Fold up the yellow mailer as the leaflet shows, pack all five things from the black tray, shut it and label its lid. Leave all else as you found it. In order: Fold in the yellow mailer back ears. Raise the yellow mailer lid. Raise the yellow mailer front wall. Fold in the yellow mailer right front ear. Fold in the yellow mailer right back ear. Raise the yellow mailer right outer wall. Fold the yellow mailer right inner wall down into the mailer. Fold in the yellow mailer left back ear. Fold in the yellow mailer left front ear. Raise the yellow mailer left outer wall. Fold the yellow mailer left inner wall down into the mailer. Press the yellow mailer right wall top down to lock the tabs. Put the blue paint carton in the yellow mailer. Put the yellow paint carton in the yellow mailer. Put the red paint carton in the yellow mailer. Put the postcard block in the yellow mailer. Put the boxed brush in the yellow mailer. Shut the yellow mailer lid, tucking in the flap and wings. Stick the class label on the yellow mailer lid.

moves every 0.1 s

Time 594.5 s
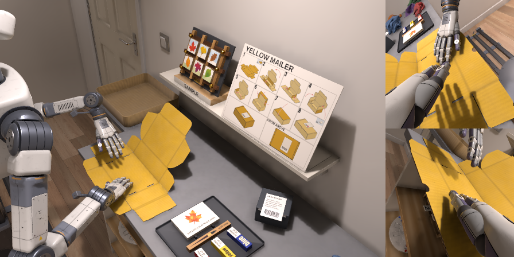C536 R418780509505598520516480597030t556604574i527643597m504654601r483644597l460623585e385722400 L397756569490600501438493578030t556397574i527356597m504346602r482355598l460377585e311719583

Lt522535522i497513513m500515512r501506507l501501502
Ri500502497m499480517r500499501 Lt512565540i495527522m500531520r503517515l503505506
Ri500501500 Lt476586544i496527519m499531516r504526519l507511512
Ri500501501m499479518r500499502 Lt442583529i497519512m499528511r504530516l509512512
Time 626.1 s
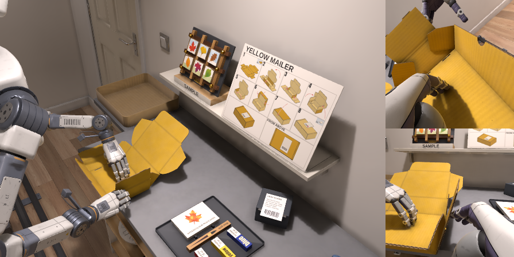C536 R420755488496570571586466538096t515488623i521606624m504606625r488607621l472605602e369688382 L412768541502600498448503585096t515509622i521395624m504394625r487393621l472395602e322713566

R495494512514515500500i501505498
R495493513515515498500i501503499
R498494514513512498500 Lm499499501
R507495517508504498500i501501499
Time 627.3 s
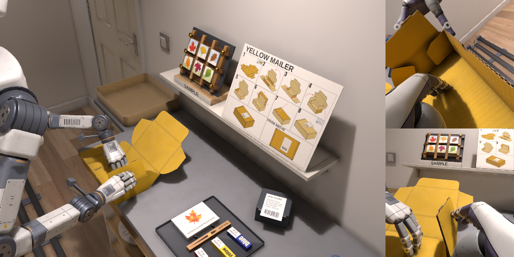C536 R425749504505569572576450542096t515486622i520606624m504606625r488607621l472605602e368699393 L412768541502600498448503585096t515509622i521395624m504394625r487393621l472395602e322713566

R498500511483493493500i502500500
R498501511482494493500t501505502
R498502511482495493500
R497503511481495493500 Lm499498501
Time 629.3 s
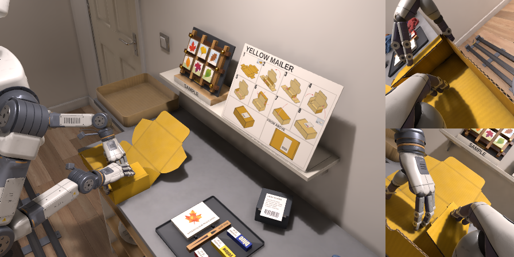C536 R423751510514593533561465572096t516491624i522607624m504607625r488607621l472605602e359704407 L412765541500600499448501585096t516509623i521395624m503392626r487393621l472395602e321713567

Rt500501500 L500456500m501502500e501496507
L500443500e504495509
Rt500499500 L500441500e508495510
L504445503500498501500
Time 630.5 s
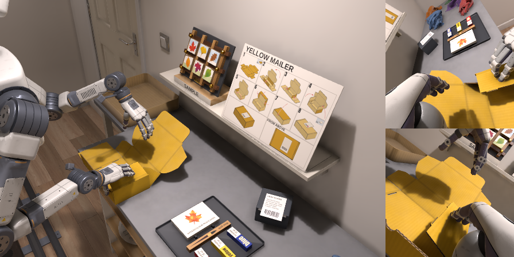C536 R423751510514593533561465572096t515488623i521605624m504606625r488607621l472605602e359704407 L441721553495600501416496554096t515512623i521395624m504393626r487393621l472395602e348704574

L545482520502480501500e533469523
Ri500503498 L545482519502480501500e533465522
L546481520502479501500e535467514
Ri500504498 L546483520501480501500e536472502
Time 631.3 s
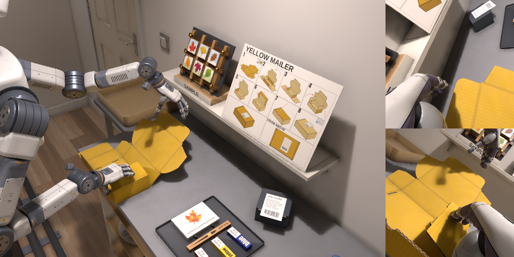C536 R423751510514593533561465572096t515488623i521606624m504607625r488607621l472605602e359704407 L476713571491600501401491513096t515512623i521395624m504393626r487393621l472395602e376680578

Ri500505497 L516507511
hold
Rm500499500 L499501500
Ri500501500
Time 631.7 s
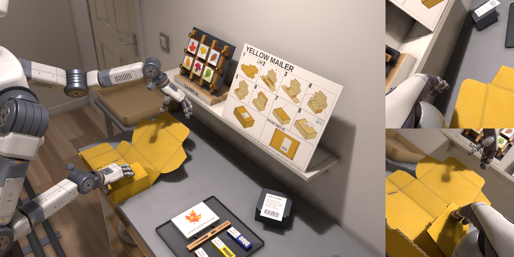C536 R423751510514593533561465572096t515488623i521608623m504608625r488607621l472605602e359704407 L478713572491600501401491514096t515512623i521395624m504393626r487393621l472395602e379678577

Ri500499501
Rm500498500
L500508504500499500500
Ri501499500m500498500 L500517509500498500500
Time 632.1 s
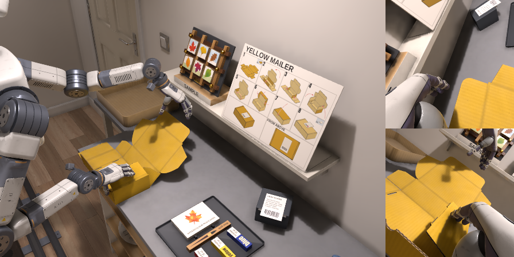C536 R423751510514593533561465571096t515488623i521606624m504607625r488607621l472605602e359704407 L479715573492600501401492513096t515512623i521395624m504393626r487393621l472395602e379678577

R500501500 L500525511500497500500
L500527510500497500500
L499529507500498500500
L499529502
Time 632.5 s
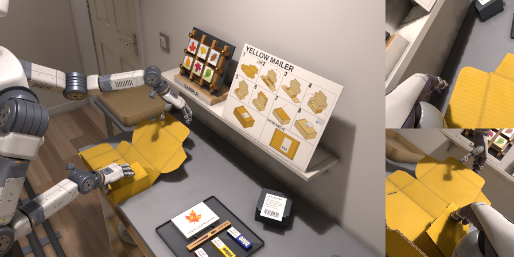C536 R423751510514593533561465571096t515488623i521605624m504606625r488607621l472605602e359704407 L478726576491600501401491510096t515512623i521395624m504393626r487393621l472395602e378681576

L490514493
Rm500501500 L479492484
L471476479
Ri500502499 L469471477
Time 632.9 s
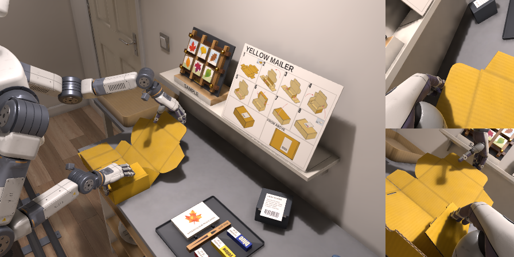C536 R423751510514593533561465572096t515487623i521604625m504606625r488607621l472605602e359704407 L471722571492600501401492509096t515512623i520392623m504393626r487393621l472395602e371686577

L468471476i501502501
L469471476
L468473476i501502501
Ri500503498 L467476475e485506507
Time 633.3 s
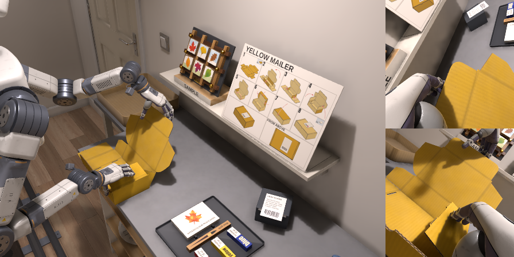C536 R423751510514593533561465572096t515487623i521604625m504606625r488607621l472605602e359704407 L458711561492600501401492509096t515512623i521394624m504393626r487393621l472395602e364690580

Ri500504498 L465479474i500501500e485502511
Rt500502500 L464481473e486499513
L464484473i500499500e486500511
Rt500501500i500504498 L464488472e487504505
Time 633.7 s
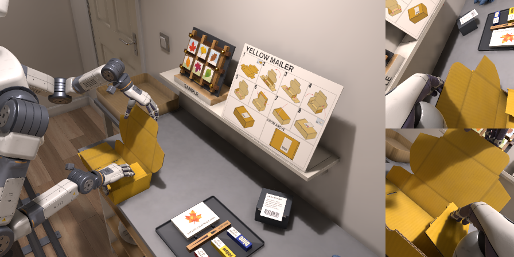C536 R423751510514593533561465572096t515488623i521605625m504606625r488607621l472605602e359704407 L443704551492600501401492510096t515512623i521394624m504393626r487393621l472395602e358691585

Ri500504498 L465491474
L468494476
Ri500505497 L472497479
Rt500499500 L475499481
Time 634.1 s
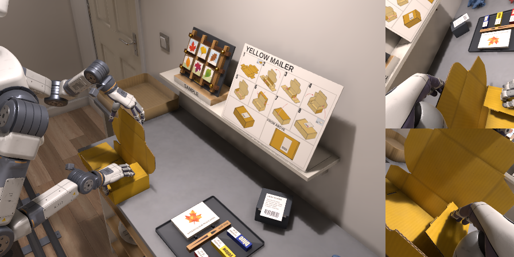C536 R423751510514593533561465572096t515488623i521606624m504607625r488607621l472605602e359704407 L431702541492600501401492510096t515512623i521394624m504393626r487393621l472395602e354694584

Ri500506497 L477500482
L478500483
R502501502498500500500 L484501488
R504502503495500499500t500501500e503505507 L492501494
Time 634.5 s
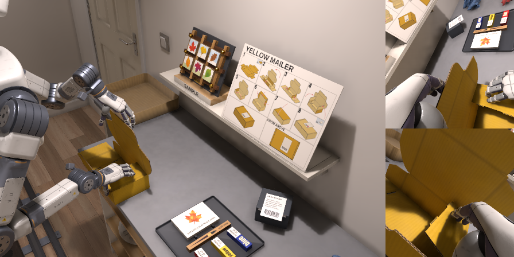C536 R423752510514594532561466572096t516487623i521607623m504607625r488607621l472605602e359705407 L423702535492600501401492510096t515512623i521394624m504393626r487393621l472395602e351697583

R506503505493501498500e504507510
R507504505493501498500i501505498m500499501e505507510 L501500501
R505503504495501498500e504505508 L509500506
Rt499502501i500501499m500498501e502503504 L519499514
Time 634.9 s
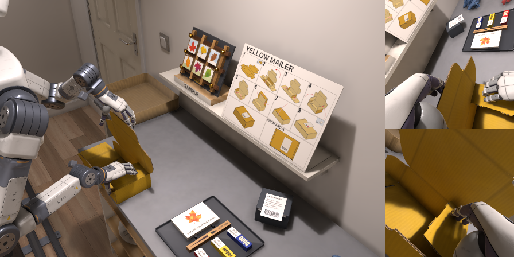C536 R425752511518595525560470574096t515487622i522610622m504608625r488607621l472605602e361707410 L425702537491600501401491510096t515512623i521394624m504393626r487393621l472395602e351697583

Rt499502501i500497501 L526496519
Ri500496502m499497501 L526491519
Rt500503501m499496501 L520476515
Rt500503501 L510459508
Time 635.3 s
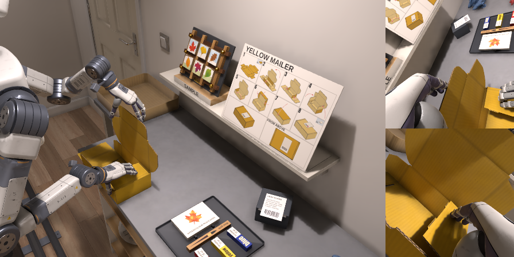C536 R425752511518595524560470574096t515487623i521606624m504607626r488607621l472605602e361707411 L434696543491600501401491510096t515512623i521394624m504393626r487393621l472395602e357692585

Rt500503501 L489462505500505498500
Ri499500500 L464481504499512497500
Rt500503501m500497500 L447498507499516496500
L442503507499518496500
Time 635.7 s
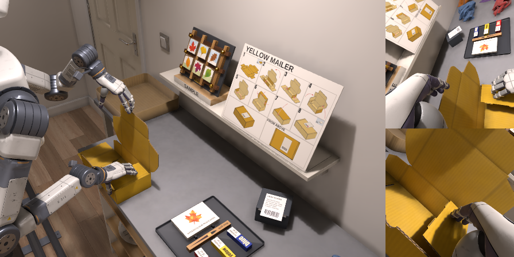C536 R425752511518595524560470574096t515488623i521606624m504607625r488607621l472605602e361707411 L420688545496600501403496525096t515512623i521394624m504393626r487393621l472395602e351690590

Rm500496500 L448508506499518496500
Rt501502500i501499500 L457515503499519497500
L471526501499519499500
L485536499499519500500
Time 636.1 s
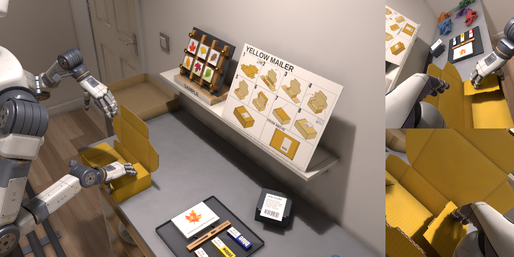C536 R425752511518595524560470574096t515489623i521606624m504606625r488607621l472605602e361707411 L405695546500600500413500549096t515512623i521394624m504393626r487393621l472395602e330693595

L495545498499519500500
Rt500501500 L501549496500519500500
R501501500 L504552496500518500500
Rt500502500 L505553498500516500500
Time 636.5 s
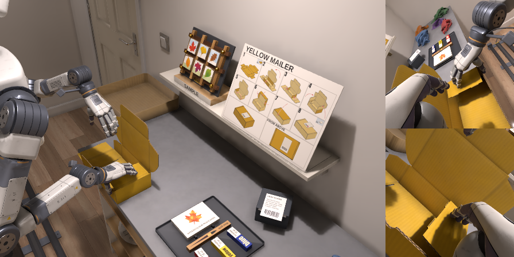C536 R425753511518595524560470574096t516489623i521606624m504606625r488607621l472605602e361707411 L405715545500600500428500570096t515512623i521394624m504393626r487393621l472395602e320696593

L506554500500512500500
Rt500503501m500498501 L506555501500510500500
Rt500504501 L507555502500508500500e496511486
Rt500504501 L507555503500507500500
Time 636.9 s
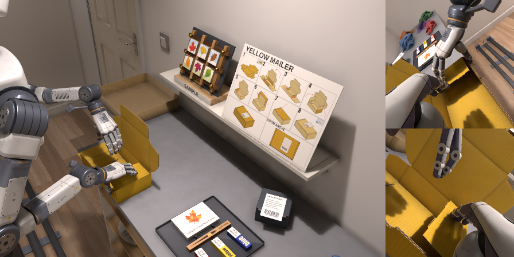C536 R426753511518595524560470574096t516490623i521606624m504607625r488607621l472605602e361707411 L408736545499600499438500579096t515512623i521394624m504393626r487393621l472395602e318699589

L505541502500505499500
L502520501
hold
Rm500497500
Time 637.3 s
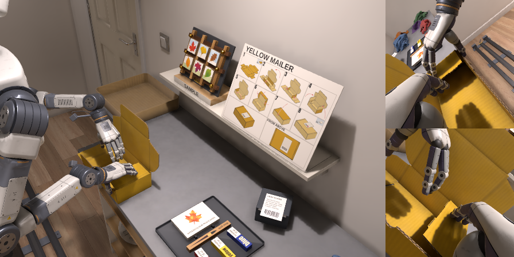C536 R426753511518595524560470574096t516491623i521606624m504607625r488607621l472605602e361707411 L408744546500600499441501581096t515512623i521394624m504393626r487393621l472395602e318701586

hold
hold
Rm500497501
L500499500
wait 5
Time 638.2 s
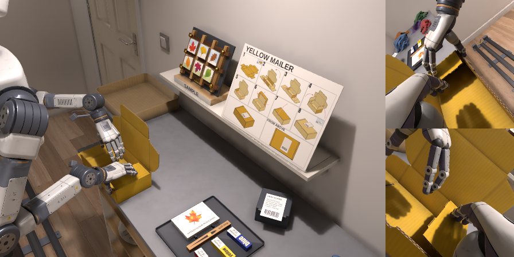C536 R426753511518595525560470574096t516491623i521606624m504606625r488607621l472605602e361707411 L408744546500600500441501580096t515512623i521394624m504393626r487393621l472395602e318701586

hold
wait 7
L501517501500499500500
L503534501500498500500
Rm501496500 L503544501500497501500
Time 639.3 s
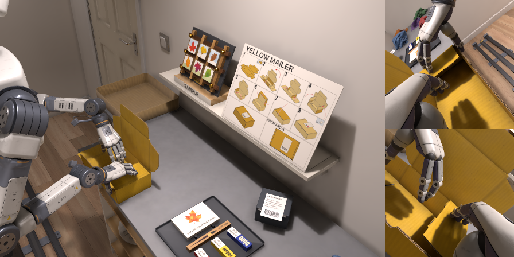C536 R426753511518595524560470574096t516491623i521606624m504606625r488607621l472605602e361707411 L409752546500600499439501579096t515512623i521394624m504393626r487393621l472395602e318703584

L503543502
L503537502500498500500
L501530501
L500523500
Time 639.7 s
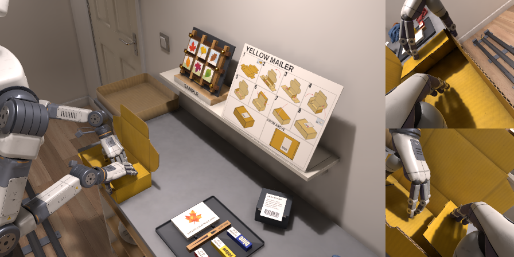C536 R426753511518595524560470574096t516491623i522606624m504606625r488607621l472605602e361707411 L410766546499600499437500578096t515512623i521394624m504393626r487393621l472395602e318705580

R500501500499499500500t499502501m500497501 L500518500
R503503496499492498500m500498501e528500481 L501511500
R506504492500485496500e552497465
R508504489499480496500t499501499e567492459
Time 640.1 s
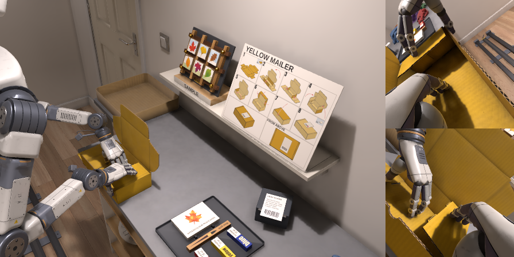C536 R426753509518595527549468581096t516491624i522606624m504606625r488607621l472605602e370706404 L410768546502600498437503578096t515513623i521394624m505394625r487393621l472395602e318706579

R508503489498479498500
R507502491498479500500t499502500
R507502492498479502500t499499500i499500500 Lm498497501
R508502495499478502500t500497500m500497500
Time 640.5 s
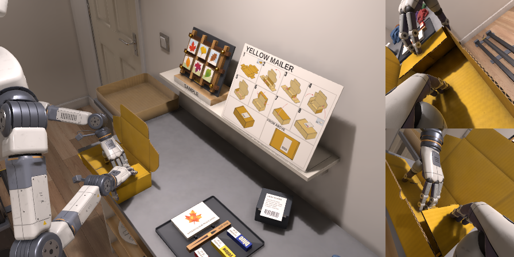C536 R428753506511595529524469592096t515491623i521606624m504607625r488607621l472605602e398700391 L410768546502600498437503578096t515513623i521394624m505395625r487393621l472395602e318706579

R510502497500480502500t500496500
R509502498500487502500 L499508501t500498501m498497501
hold
R501501500500499501500m500497501 Lm497496501
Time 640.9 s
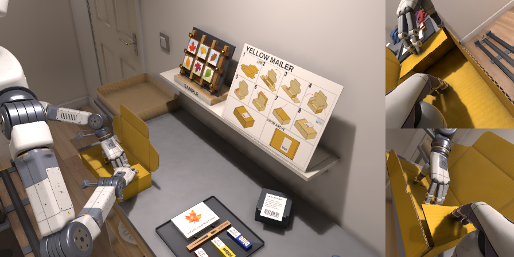C536 R431754505505595531509469595096t515488623i521606624m504607625r488607621l472605602e420691390 L410768546502600498438503578096t515513623i521394624m505395625r487393621l472395602e318706579

Lm497496501
Lm497496501
Re495503501
Re485508501
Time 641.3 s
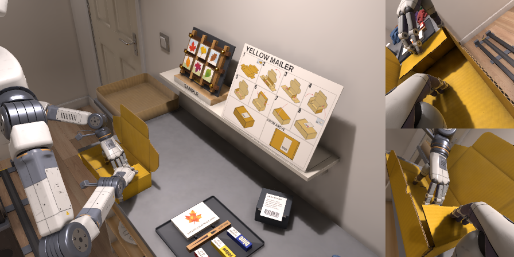C536 R430753505505595531510469594096t515488623i521606624m504606625r488607621l472605602e419691389 L410768546502600498438503578096t515512623i521394624m504395625r487393621l472395602e318706579

Re476513501 Lm497495501
Re471515503
Re468516504 Lm497495500
R502502501e465517507 Lm497495500
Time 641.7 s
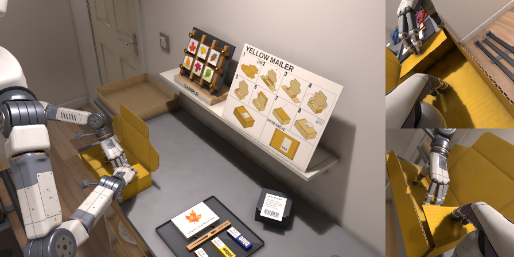C536 R430753505505595531510468594096t515488623i521606624m504606625r488607621l472605602e409696390 L410768546502600498438503578096t515512623i521394624m504394626r487393621l472395602e318706579

Re461518510
Re457519514
Re455519518
Re453518523
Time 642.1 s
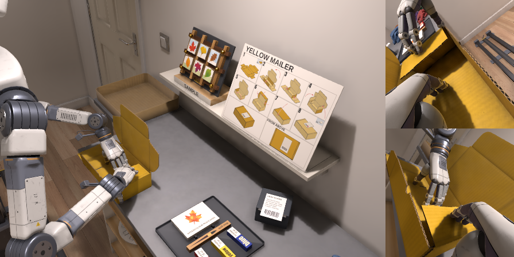C536 R430754505505595531510468594096t515488623i521606624m504606625r488607621l472605602e393703395 L410768546502600498438503578096t515513623i521394624m503391625r487393621l472395602e318706579

Rm500498501e452518528 Lm499499500
R502501500e451516534
Re457513535 Lm499500500
Rm500498500 Lt500498501m500501501
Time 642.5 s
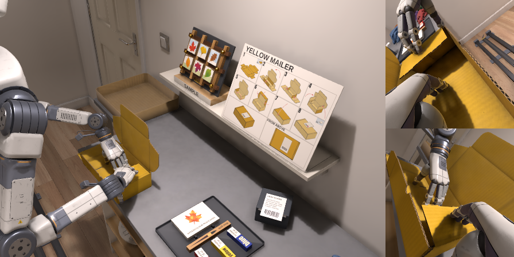C536 R430753505505595532510468594096t515488623i521606624m504606626r488607621l472605602e374709407 L410768546502600498438503578096t515513623i521394624m503391625r487393621l472395602e318706579

hold
Lm500502501
Rm500498500
hold
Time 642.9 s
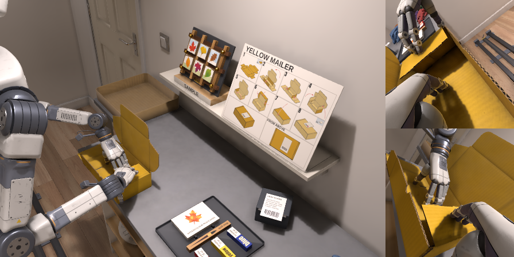C536 R430754505505595531510469594096t515488623i521606624m504606625r488607621l472605602e373709409 L410768546502600498437503578096t515513623i521394624m503392624r487393621l472395602e318706579

R502501501499499500500 Lt500497501m500502502
R505502501500493501500 Lm500503502
R509503502501486501500e534503495
R512504502502481502500m500499501e543503496 Lt500497501m500504502
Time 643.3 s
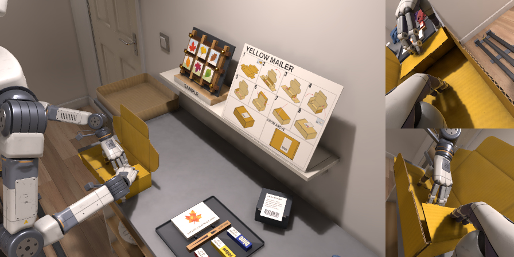C536 R432754505501595533498467595096t515488623i521606624m504605625r488607621l472605602e379710407 L410768546502600498437503578096t515513623i521394624m504392625r487393621l472395602e318706579

R512504503503481502500
R511504504503481502500 Lm500504502
R510504505504481502500
R510504505504481503500m500500501 Lm500505501
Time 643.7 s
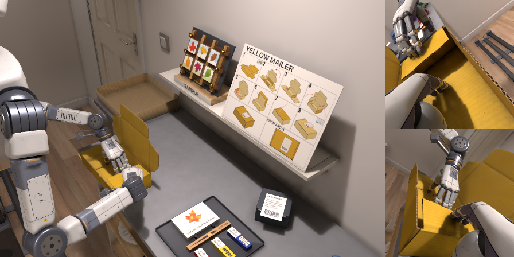C536 R436755507489593536475462589096t515488623i521606624m504605626r488607621l472605602e395711408 L410768546502600498437503578096t515513623i521394624m504392625r487393621l472395602e318706579

R510504506505481503500
R510505506505481503500 Lt499496501
R510504506505481503500m500500499 Lm500506502
R509504506504481503500
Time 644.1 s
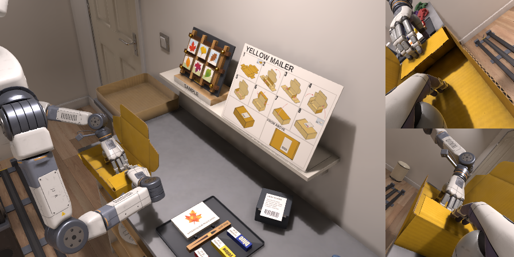C536 R439756509476589539454454576096t515488623i521606624m504606625r488607621l472605602e408711415 L410768546502600498437503578096t515513623i521394624m504392625r487393621l472395602e318706579

R509504506504482502500
R506503505503489501500
Lt499495501m500507502
R501501501499499500500
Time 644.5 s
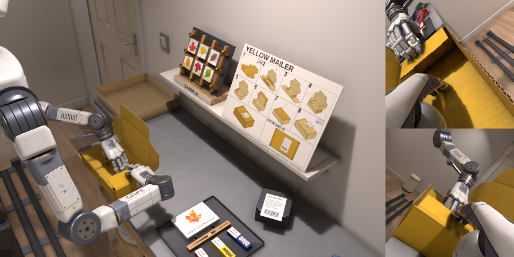C536 R440757510470587539445451568096t515488623i521606624m504607625r488607621l472605602e416711421 L410768546502600498437503578096t515513623i521394624m504392625r487393621l472395602e318706579

Lm500507502
Lt500494502
Rm500499501 Lm501508503
Ri501500500 Lt500493502
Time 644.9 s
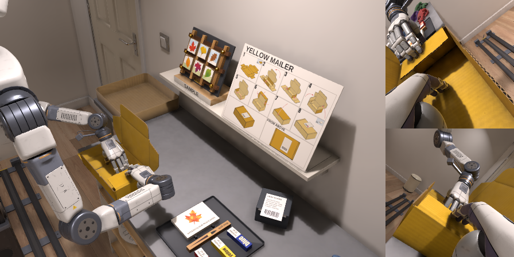C536 R440756510469587538445452568096t515488623i521606624m504607625r488607621l472605602e416711421 L411768546502600498437503578096t515512623i521394624m504392625r487393621l472395602e318706579

Rt502510502
Rt503515502 Lm500508502
Rt504529503 Lm500509502
Rt503531501
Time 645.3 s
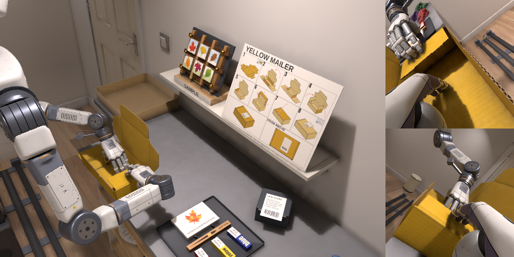C536 R440756510470587538445451568082t518510626i521606624m504607625r488607621l472605602e416711421 L411768546502600498437503578096t515511623i521394624m504393626r487393621l472395602e318706579

Rt503530498 Lm500509501
Rt503528496
Rt503523495
hold
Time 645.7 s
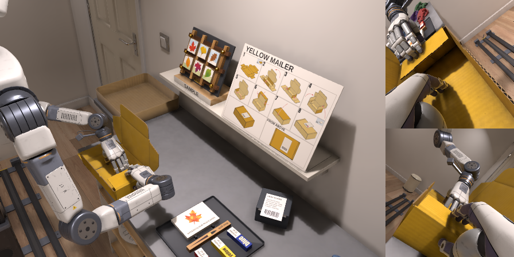C536 R440757510470587538445451568048t522543622i521606624m504607625r488607621l472605602e416711421 L411768546502600498437503578096t515511623i521394624m504393625r487393621l472395602e318706579

Lt500495501m500509502
Rt500508498 Lt500496500
Rt500512495
Rt500516493 Lt500497500m500509502
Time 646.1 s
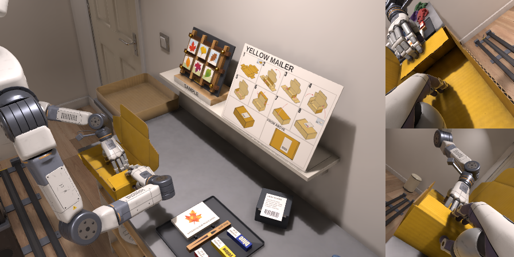C536 R441757509470588538445452568046t521546622i521606624m504608625r488607621l472605602e416711421 L411768546502600498437503578096t515511623i521394624m504393625r487393621l472395602e318706579

Rt499514494 Lt500496501
Rt498513494 Lt500497500m500510502
Rt498509495
hold
Lt501497501m500507502
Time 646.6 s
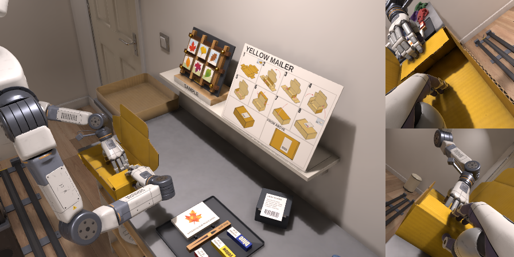C536 R441757509470588537445452568042t520551620i521607624m504608625r488607621l472605602e416711421 L411768546502600498437503578096t515510622i521394624m504395625r487393621l472395602e318706579

R500504502496500497500
R501508502491500492500 Lm500506503
R500510503487500490500
R499511504486500489500 Lm500505502
